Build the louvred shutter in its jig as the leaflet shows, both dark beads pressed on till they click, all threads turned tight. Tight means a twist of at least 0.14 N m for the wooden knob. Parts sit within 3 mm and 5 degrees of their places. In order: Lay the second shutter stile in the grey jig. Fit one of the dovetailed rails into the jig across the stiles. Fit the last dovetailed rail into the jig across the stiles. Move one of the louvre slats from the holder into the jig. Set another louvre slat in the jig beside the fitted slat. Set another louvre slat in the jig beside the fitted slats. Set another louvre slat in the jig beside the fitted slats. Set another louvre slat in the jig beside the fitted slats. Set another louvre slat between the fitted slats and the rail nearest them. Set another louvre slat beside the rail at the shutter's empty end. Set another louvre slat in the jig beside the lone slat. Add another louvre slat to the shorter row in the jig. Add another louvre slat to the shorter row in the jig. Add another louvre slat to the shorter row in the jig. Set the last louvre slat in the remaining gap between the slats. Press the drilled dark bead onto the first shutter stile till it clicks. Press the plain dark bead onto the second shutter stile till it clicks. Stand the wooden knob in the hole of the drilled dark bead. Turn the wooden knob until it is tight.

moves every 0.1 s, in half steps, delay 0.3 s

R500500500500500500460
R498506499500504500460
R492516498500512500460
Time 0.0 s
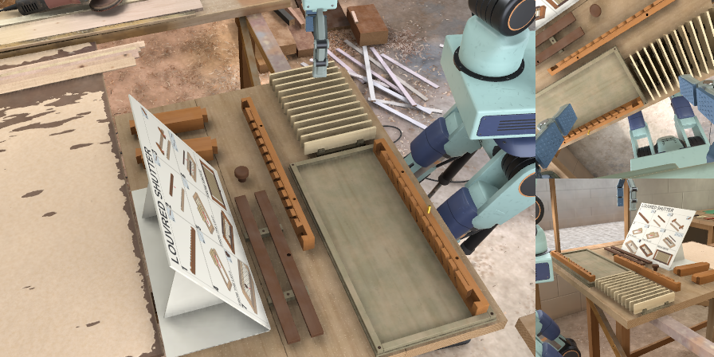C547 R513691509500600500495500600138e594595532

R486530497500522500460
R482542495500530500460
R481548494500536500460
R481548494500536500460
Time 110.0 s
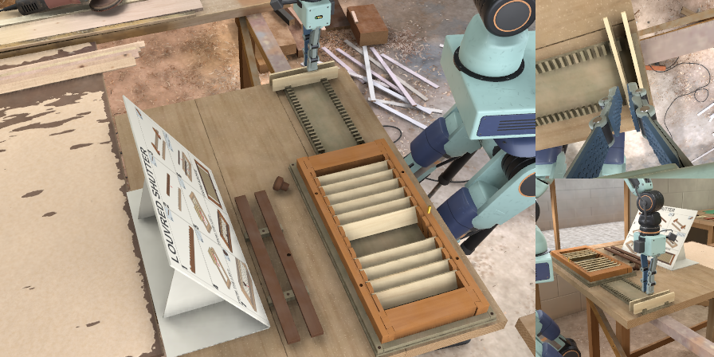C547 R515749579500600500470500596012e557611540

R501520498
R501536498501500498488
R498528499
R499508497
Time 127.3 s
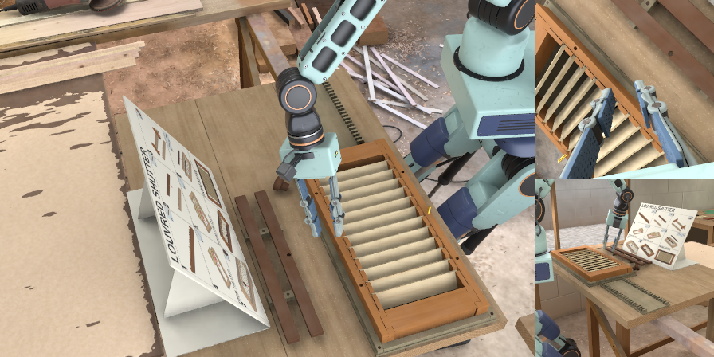C547 R516746445520594472405526520032e559621498

R462498477506466519500
R462498477506468519500
R461504479504468518500
R463514480503470515500
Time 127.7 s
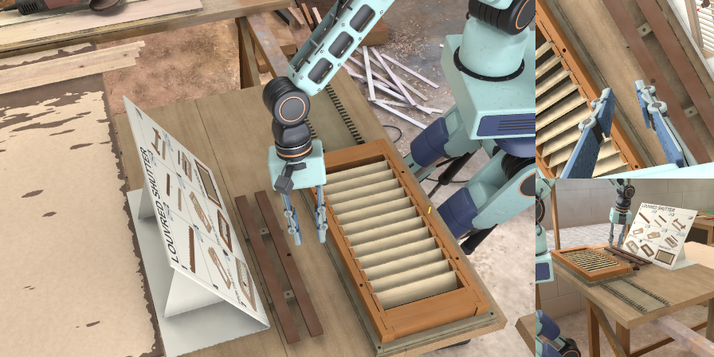C547 R507745440514597479401513495032e558625494

R474532486503480511500
R487544491501490507500e493526480
R496532498500496504500
R499512502
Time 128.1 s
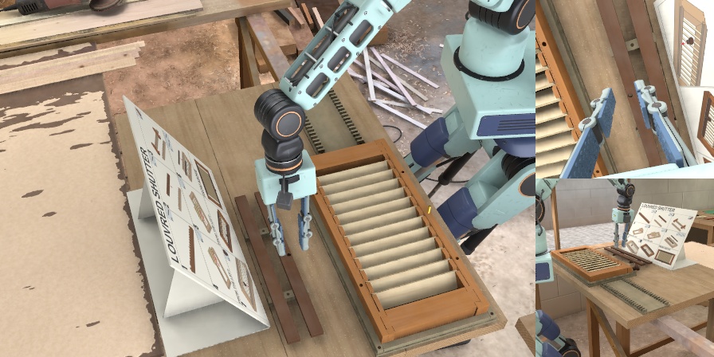C547 R499747436506599485404502473032e556630489

hold
hold
hold
hold
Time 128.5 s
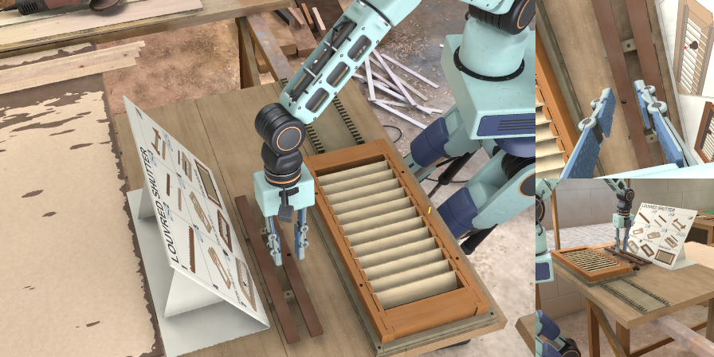C547 R499753435504599486404500470032e555633487

R501498498
hold
R501500498
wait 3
R500518500
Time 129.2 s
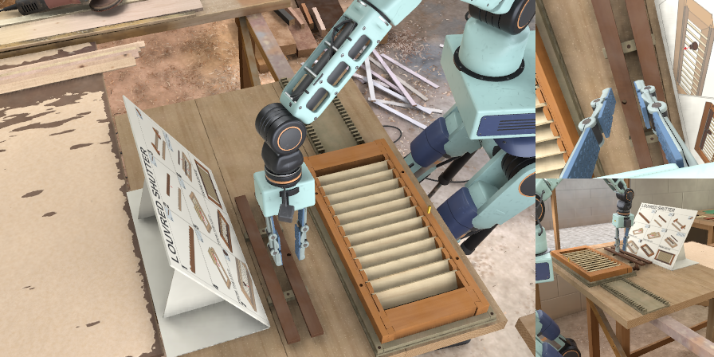C547 R499752435504599485404499471032e555633487

R500536500500500500478
R500530500
hold
hold
hold
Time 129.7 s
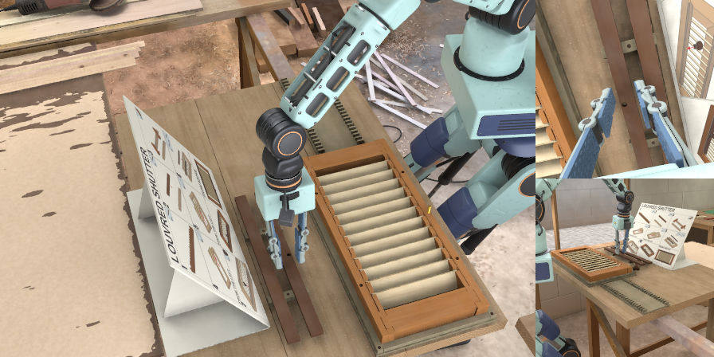C547 R499755435504599485404499471032e554635486

hold
hold
hold
R500486500
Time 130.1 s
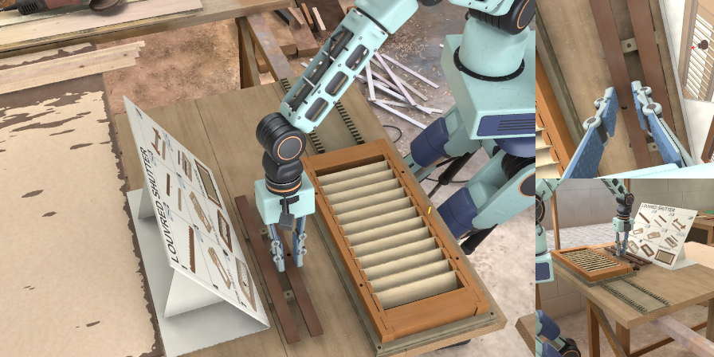C547 R499758435504599485404499471023e554636486

R500470500
R500458500
R504452502
R519438506
R542432514
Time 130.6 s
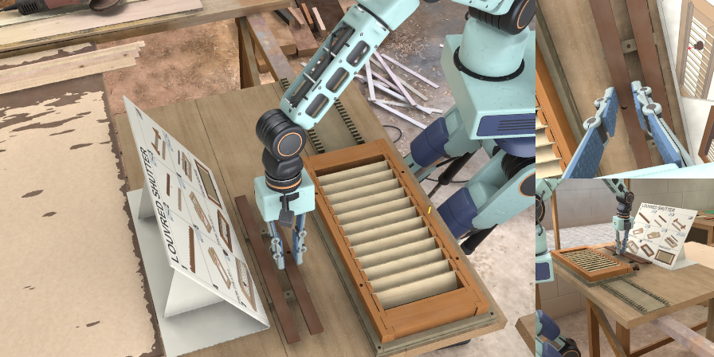C547 R499754435504599485404499471023e555634486

R568454521
R588482528
R598498529e556450519
R597500531e554458518
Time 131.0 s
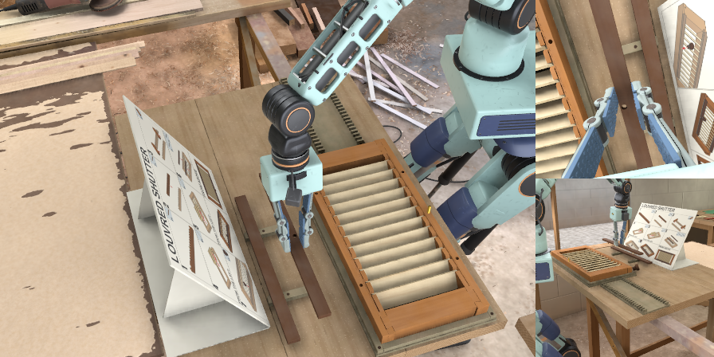C547 R503742437503599485404499471023e561625490

R596502530e549462522
R599500532e550464525
R599500532
R597500531
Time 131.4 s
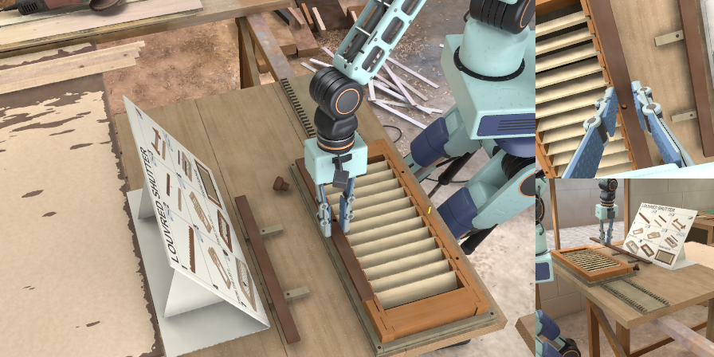C547 R523740442503599485404499471023e573613495

R596500530
R597500531
R596502530
R588506528
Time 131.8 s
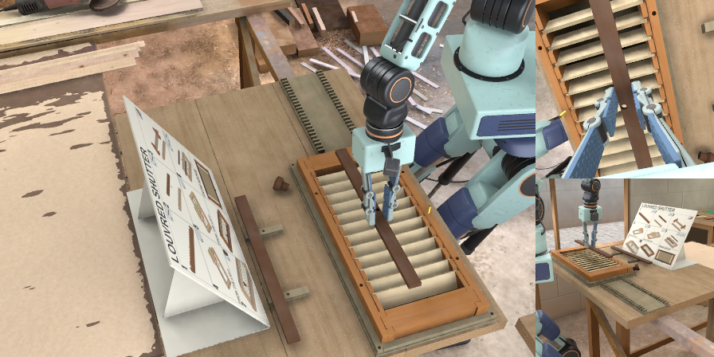C547 R545740449503599485404499471023e584606502

R562518520
R533528511
R512522502
R504508502
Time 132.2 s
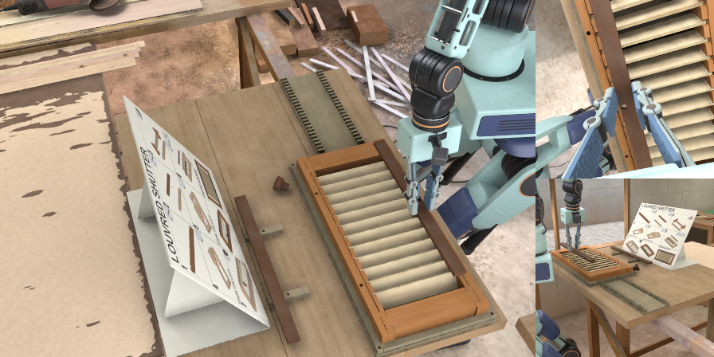C547 R563740454503599485404499471023e593600508

hold
hold
R498504499
R500510500
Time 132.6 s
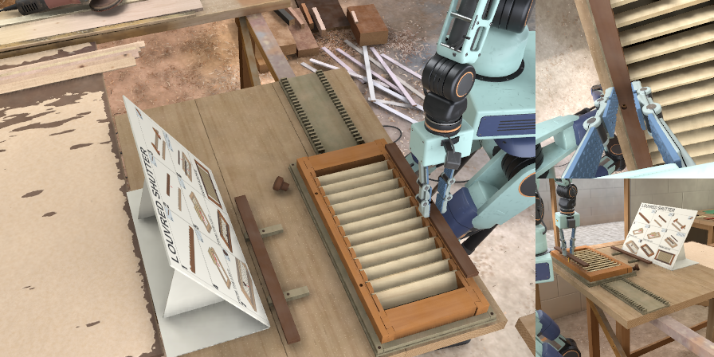C547 R570745457504599485404499471023e593601506

R500516500
R500518500
R500518500
R500514500
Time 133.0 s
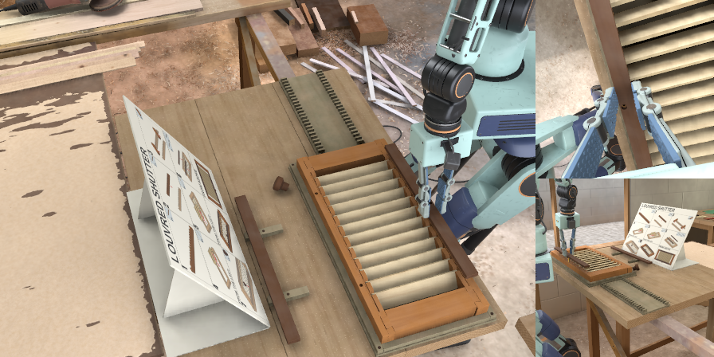C547 R570745457504599485404499471023e592602506

R500508500
hold
hold
R500506500
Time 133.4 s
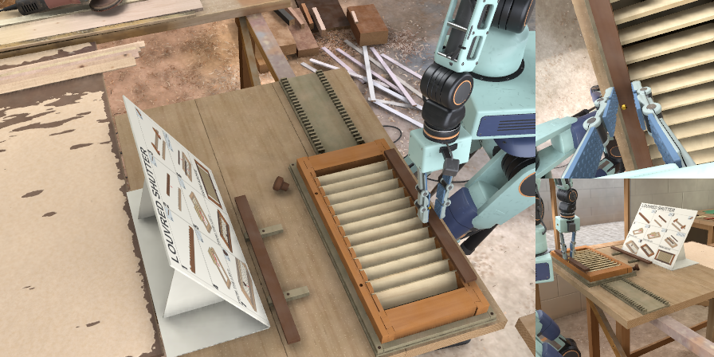C547 R570749457504599485404499471023e590603503

R500512500
R500514500
R500518500
R500518500
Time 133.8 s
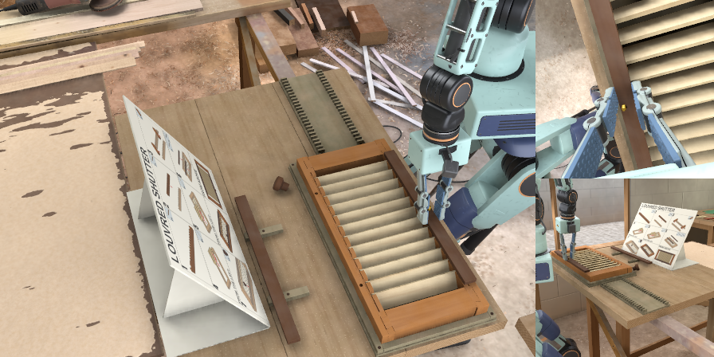C547 R570750457504599485404500471023e589604502

hold
R498518499
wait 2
R498504499
R500494500
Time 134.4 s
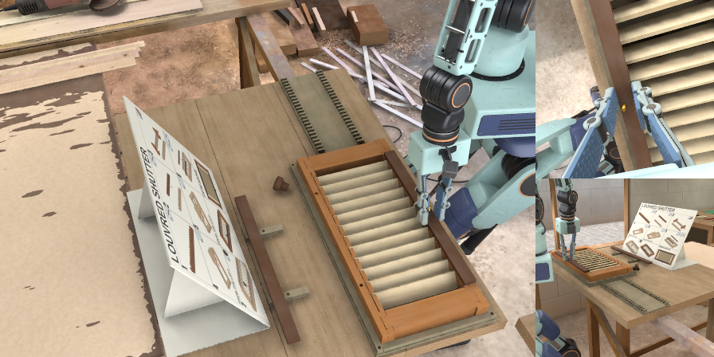C547 R570751457504599485404499471023e588604502

R500492500
R500492500
hold
hold
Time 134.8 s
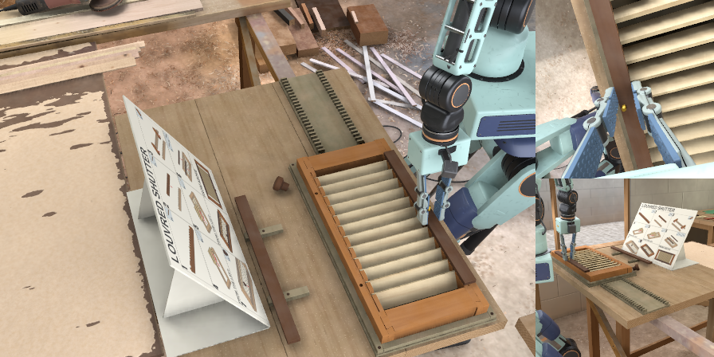C547 R570750457504599485404500470023e588604503

R500500500
R500504500500500500510
R500502500502500501509
R500500500
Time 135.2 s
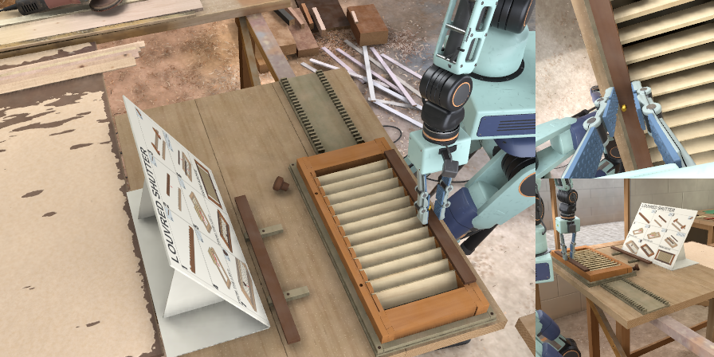C547 R570750457504599485404500470023e589604503

hold
R500498500
R500476500e520488513
R494452499e529480530
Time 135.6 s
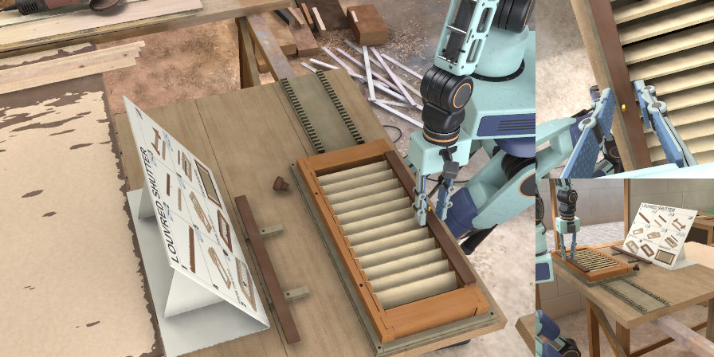C547 R570750457504599486404499470032e589604502

R463446489e515486527
R429458479e490500506
R404482472e467516482
R396500470e450528466
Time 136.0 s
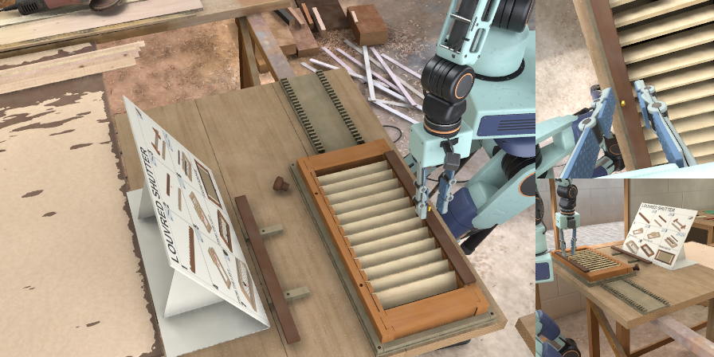C547 R568743456504599486404499470032e592601505

R392508468e443534462
R390508467e442538464
R392508468e443540466
R394508469e444544469
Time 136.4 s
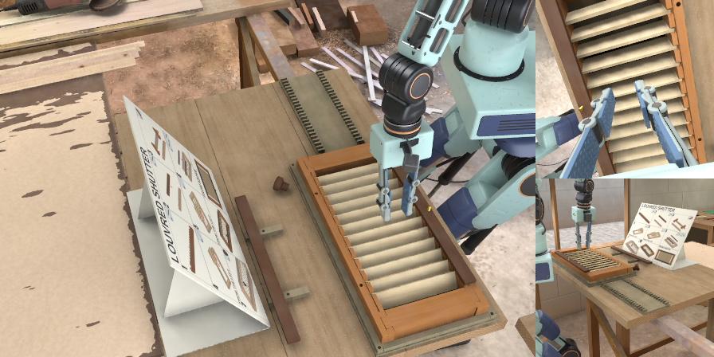C547 R547740450504599486404500470032e587604503

R392510468497500501500e441548470
R392510468
R390508467
R395508467
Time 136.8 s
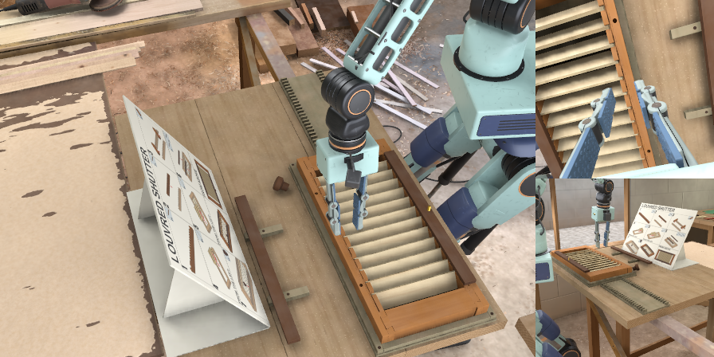C547 R524742444505599486405500470032e573613495

R395514467
R400524470
R434540480
R469546490
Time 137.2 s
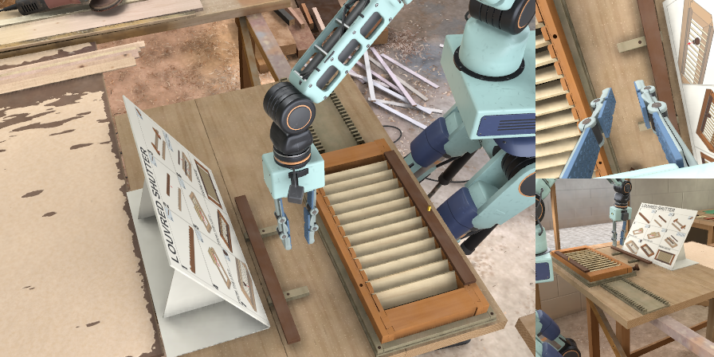C547 R500744437505599486405501470032e560626490

R491532495
hold
hold
R501498498
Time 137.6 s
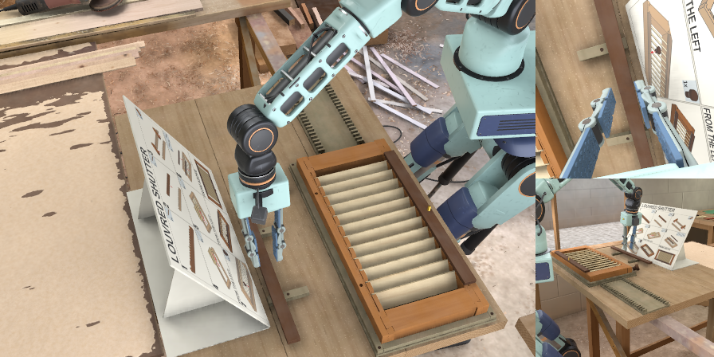C547 R488752434505599486405501470032e549641487

R501504498
R500520500
R500534500
R500526500
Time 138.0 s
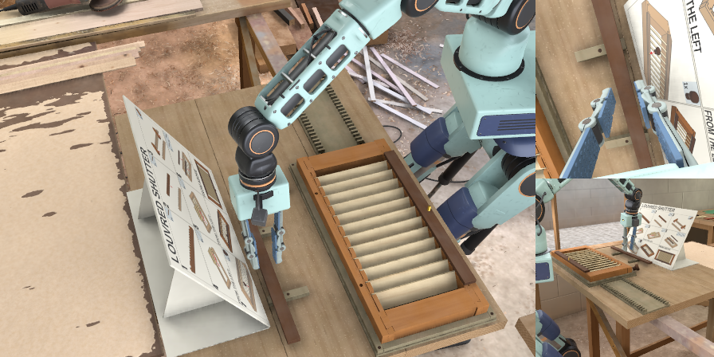C547 R488753433504599485404500470032e549641486

hold
hold
R500500500500500500478
hold
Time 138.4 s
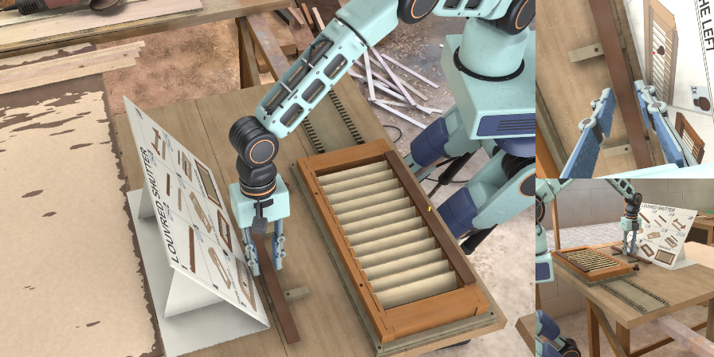C547 R488758433504599485404500470032e548644486

hold
hold
hold
hold
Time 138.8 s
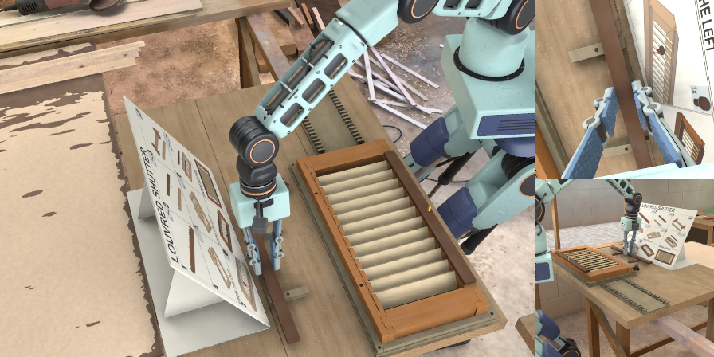C547 R488758433504599485404500470023e548644486

hold
hold
R500486500e509494496
R500472500
R501460498
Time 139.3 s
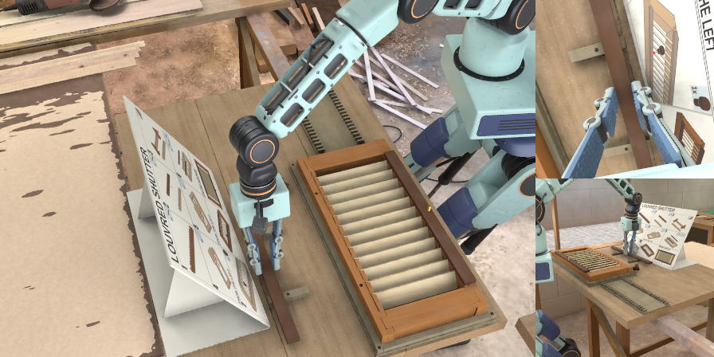C547 R488758433504599485404500470023e548644486

R504454500
R523450508
R544450515
R568468521
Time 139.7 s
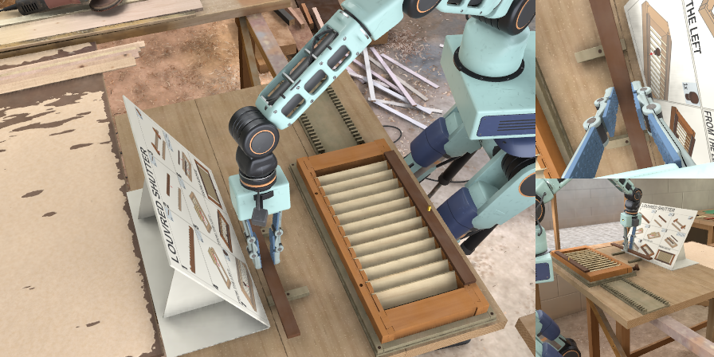C547 R488752433504599485404499470023e550641486

R584490526
R592500528
R594500529
R589500529e549456515
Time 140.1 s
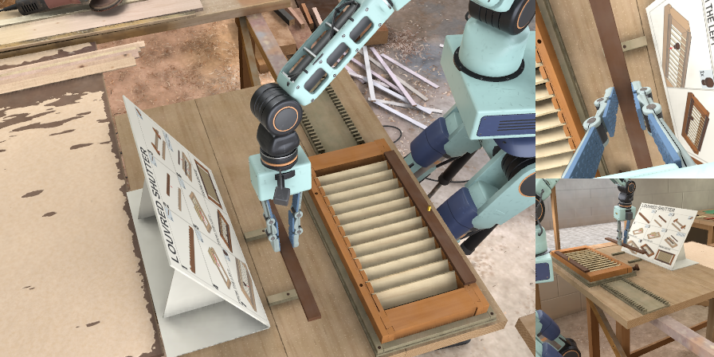C547 R499743437504599485404499471023e557629489

R581504526e544464511
R558516518
R531526510
R511522504
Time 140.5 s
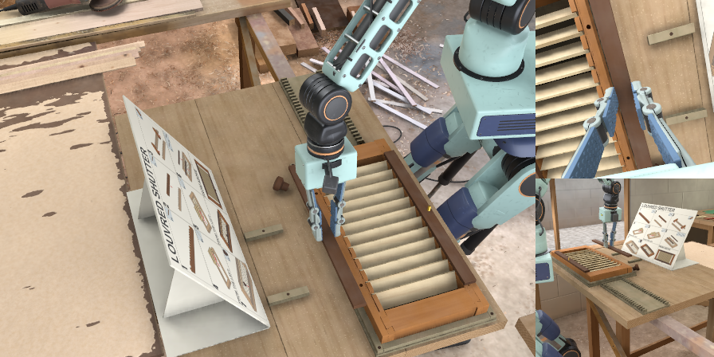C547 R519743443503599485404499470023e568618494

hold
R500500500
hold
hold
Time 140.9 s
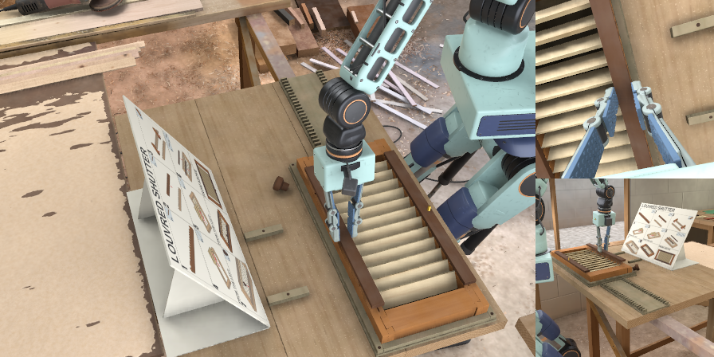C547 R525747445504599485404500470023e571616494

hold
R500502500
R500506500
R500510500
R500512500
hold
R500502500
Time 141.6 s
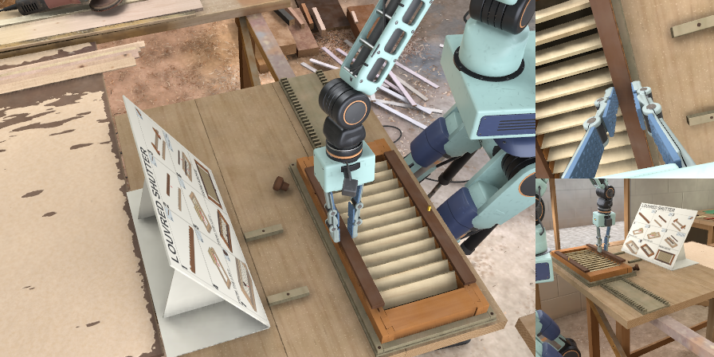C547 R525748445504599485404500470023e570616493

hold
hold
R500508500
R500514500
R500518500
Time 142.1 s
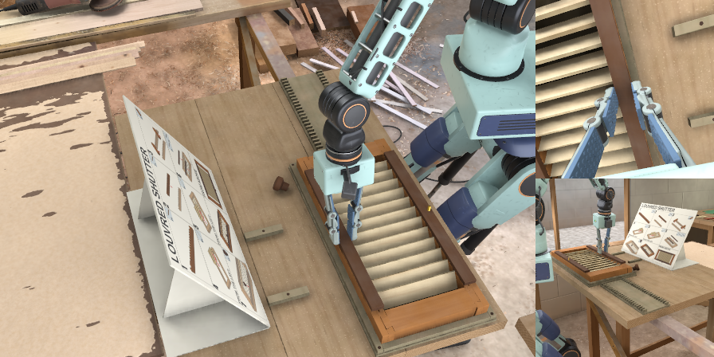C547 R525750445504599485405500470023e570617493

R500522500
R500522500
hold
hold
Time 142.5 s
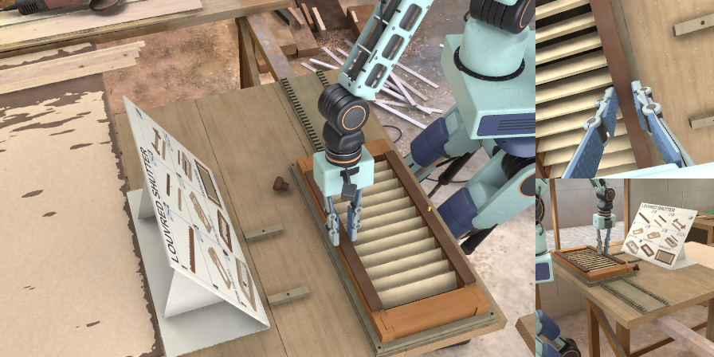C547 R525751445504599485404500470023e569617493

R500506500
R500494500
R500490500
hold
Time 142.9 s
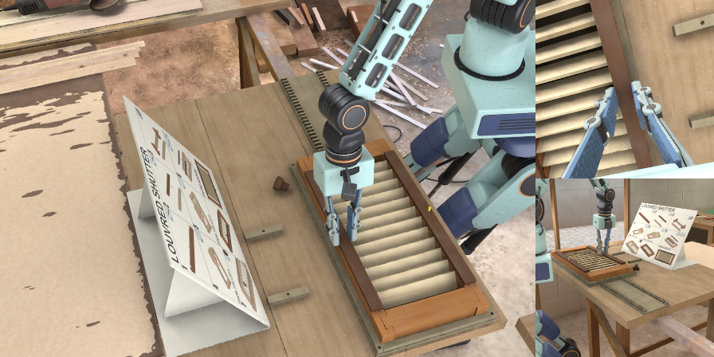C547 R525751445504599485404499470023e569617493

hold
hold
R500500500
R500504500500500500510
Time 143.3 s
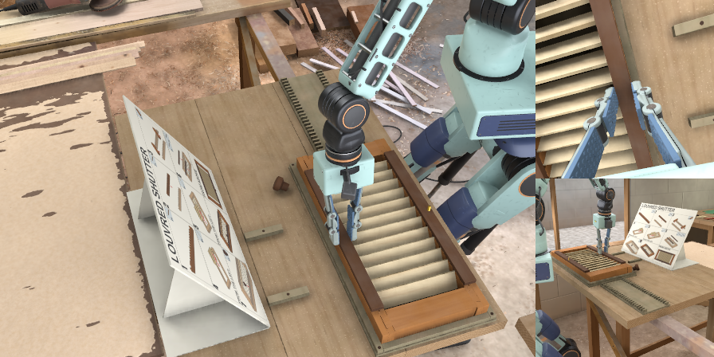C547 R525750445504599485404500470023e569617493

R500502500500500500509
hold
hold
R500498500
R500478500
